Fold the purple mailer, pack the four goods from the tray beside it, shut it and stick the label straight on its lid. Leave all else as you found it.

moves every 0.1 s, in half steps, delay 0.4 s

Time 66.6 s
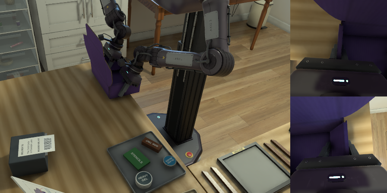C539 R459702547457587476453500588047e448607628 L484703501455587477453499588009e571626456

R497498507500500502493e495494497
R501498504500500500477
hold
hold
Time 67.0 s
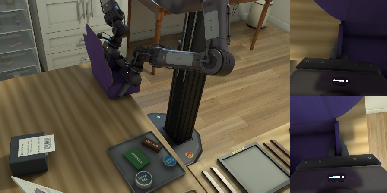C539 R458702550457587476453501588014e448604630 L484703501456587477453499588009e571626456

hold
R502504500498500498497
R502510500
R500516500500500500500
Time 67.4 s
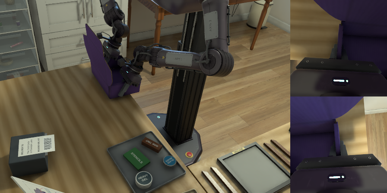C539 R457702550456587477453500588009e447604630 L484703501456587477453500588009e571626457

R500522500500500500507
R500530502
R500534502
R500536502
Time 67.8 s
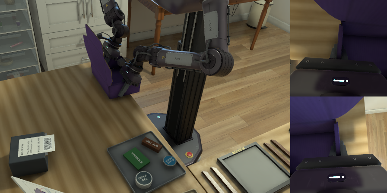C539 R457702550457587476453500588009e447604629 L484703501457587476453500588009e571626457

R500536502
R498536500499500504507
R498534500
R498526502
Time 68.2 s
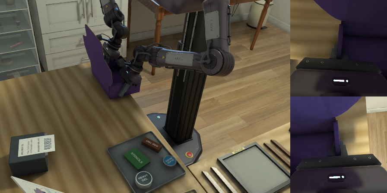C539 R457704550458588477453500588010e448605629 L485704501457587476452500588009e571627457

R498516502
R500510500e490494482
R500504500
hold
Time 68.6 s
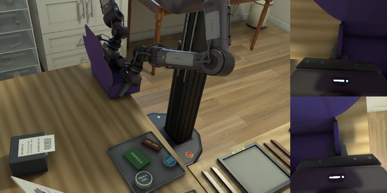C539 R457704550458588477453500588009e448606630 L485704501457587477452500588009e571627458

hold
R491496485 L492496481
R484490469 L483488467
R474490452498500502500 L477486454
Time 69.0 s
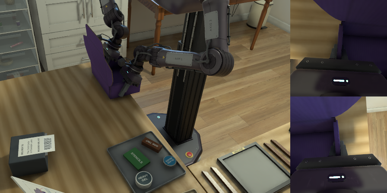C539 R458704550458588477452500588009e448605629 L485703501457587476452500588009e571626457

R468492439 L472490442502498500500
R461496424e500524447 L465496427
R454498413e499524431 L459498416
R449498408498500502500e502522426 L454498411
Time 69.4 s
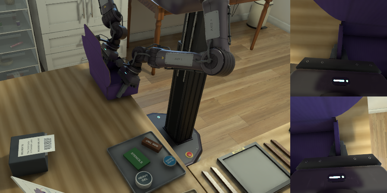C539 R455703546457587477453500588009e448606628 L482702496455586475453501588009e572625456

R450500410e503518424 L454498413
R452500414e503512424 L457498417502498500500
R456498421 L461498424
R465500436 L468500439
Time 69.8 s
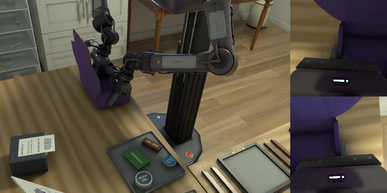C539 R446702528458587476452501588009e449612618 L473701479455586475452501588009e576626457

R472504452 L475502456
R479506465 L482504469
R485506476498500502537 L488506480502500500537
R494506489 L494504491
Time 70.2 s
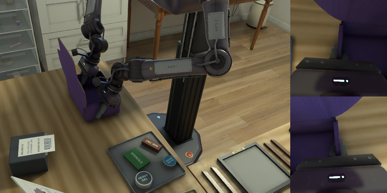C539 R435703509458587476451501587009e450615602 L463702460456586475452501588009e572627458

R497506496499502504500
R500506500
hold
hold
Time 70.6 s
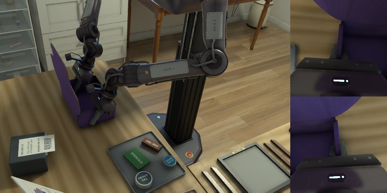C539 R431703502458588476451501587009e451615593 L459703453456587475451500587009e568627458

hold
hold
hold
hold
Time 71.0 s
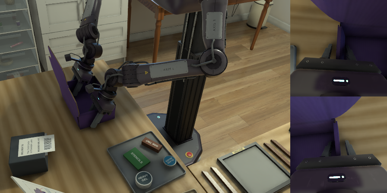C539 R431704501457587476452500588046e452615592 L459703453456587476451500587046e568627458

R512486508 L509484506e504492491
R523464514e491494518 L521464512
R534440520e491492524 L530442517
R537424523500498500497e495496525 L538432517500500500532
R531420524500496500500e495498525 L550436494502496498500
R518424521500490500500 L557450468503492495500
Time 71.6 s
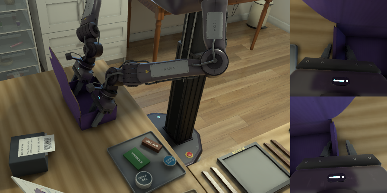C539 R432701502457587476452500588046e451615593 L460700453456587476452500588046e568627457

R505440513502478500497 L557474440505490493500
R496456509504468499500 L555496420504488491500
R489464508504466499497 L556504413504488491500
R474468522508466500497 L563504396504484489500
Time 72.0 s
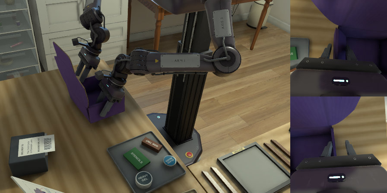C539 R439685506458587474449501586044e450614599 L470687454457587476450499587051e576623454

R457472541513466504500 L573504375502480487500
R500506512502504502497 L496500511498500500497
R496500511
R496498513502500502497
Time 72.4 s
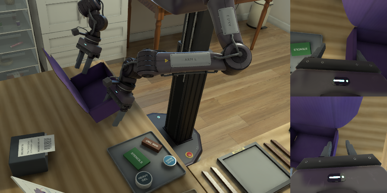C539 R442674502468587462430505571047e447610604 L479686443462590481447496584088e583618452

hold
R504500499502498502497
L501498504
R500500502500500500497
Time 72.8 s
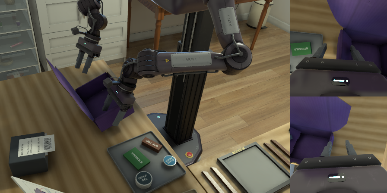C539 R442674503468587462430506571045e446610605 L479685443462591481447496585078e583618452

hold
R501498504500500500497
hold
R508500500500502500504 L502494502500504500474
